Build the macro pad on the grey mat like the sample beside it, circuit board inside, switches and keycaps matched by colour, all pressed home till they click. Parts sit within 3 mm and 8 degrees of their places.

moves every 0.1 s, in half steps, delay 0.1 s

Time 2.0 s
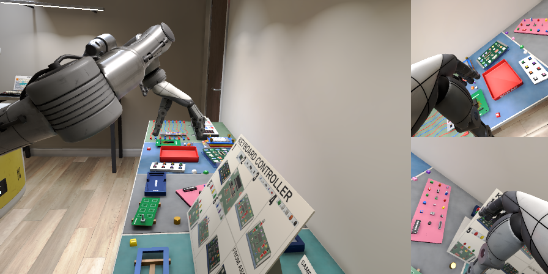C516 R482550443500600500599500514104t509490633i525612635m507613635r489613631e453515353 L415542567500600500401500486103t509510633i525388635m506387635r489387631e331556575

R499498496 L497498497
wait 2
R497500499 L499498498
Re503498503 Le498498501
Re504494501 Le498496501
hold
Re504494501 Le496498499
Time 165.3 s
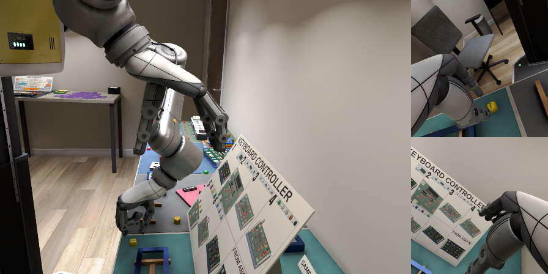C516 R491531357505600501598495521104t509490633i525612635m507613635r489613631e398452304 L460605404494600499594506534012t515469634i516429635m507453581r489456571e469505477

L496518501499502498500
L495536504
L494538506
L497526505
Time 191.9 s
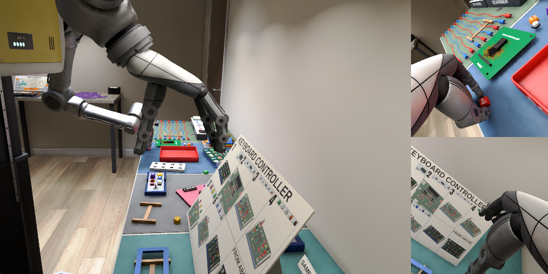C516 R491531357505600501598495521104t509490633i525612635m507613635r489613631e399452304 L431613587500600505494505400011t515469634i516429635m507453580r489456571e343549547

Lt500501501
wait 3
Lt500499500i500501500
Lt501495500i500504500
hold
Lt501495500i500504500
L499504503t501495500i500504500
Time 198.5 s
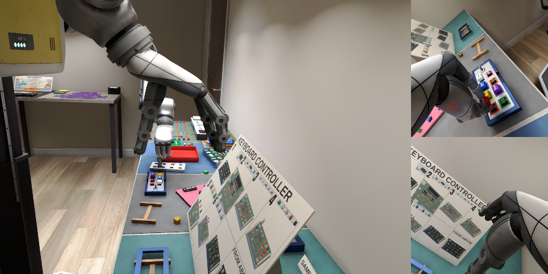C516 R491531358505600501598495521104t509490633i525612635m507613635r489613631e398452304 L459600505501600495485505599001t516462635i518436635m507453573r489455565e423496591

L503534497506492504500
L501534497
L499522498
hold
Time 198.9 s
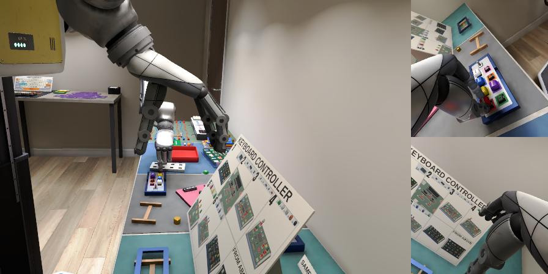C516 R492531358505600501598495521104t509490633i525612635m507613635r489613631e398452304 L460606505499600497481503598001t516462635i518436635m507453573r489455565e423501590

hold
hold
L498500501t502495499i500506499r500500499
Lt502496499i500504499
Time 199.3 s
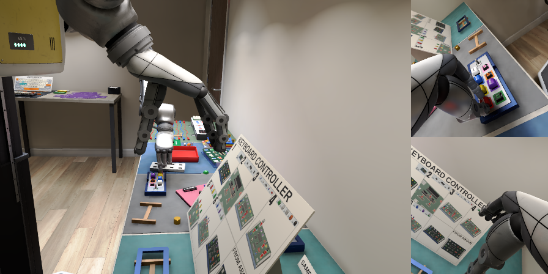C516 R491531358505600501598495521104t509490633i525612635m507613635r489613631e398452304 L460607505499600497481503598001t516462635i518436635m507453573r489455565e422502589

L496500501t500499500i500502500r500500501
L497498503t500501500i501500500r500500501
L497496503i501499500
L498492501i500499499
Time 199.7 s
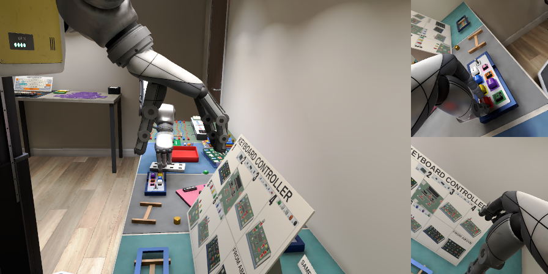C516 R491531358505600501598495521104t509490633i525612635m507613635r489613631e398452304 L460607505499600497481503598003t516463635i517435636m507453573r489455565e422502589

L498486501t500501500
L498482501t499503500i499497500
L498486501t500504500
Lt499504500m500500502r500501502
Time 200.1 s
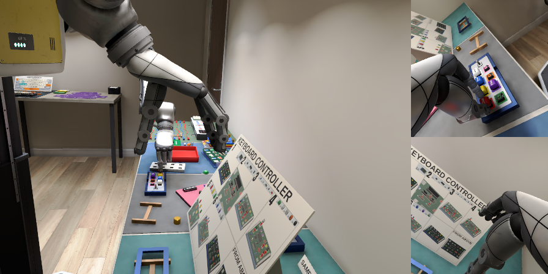C516 R491531358505600501598495521104t509490633i525612635m507613635r489613631e398452304 L460605505499600497481503598005t516464635i517433635m507453573r489455565e422501590

Lr500501504
Lm500499504r500501504
Lt501496500i500502500m500500506r500500504
L497498497502498499500t501493500i500506500
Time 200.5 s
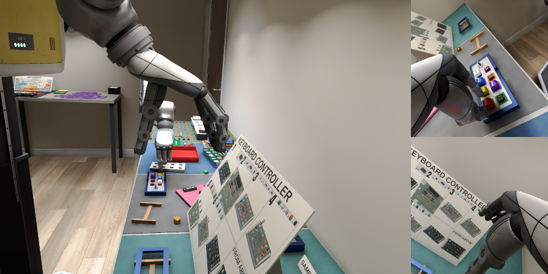C516 R491531358505600501598495521104t509490633i525612635m507613635r489613631e398452304 L460604505499600497481503598010t515468635i517431636m507453575r489456569e422500590

Lt501493500
L497498497501500497500t501494500i500506500
Lt501494500i501506500
L497500499t501494500i501506500
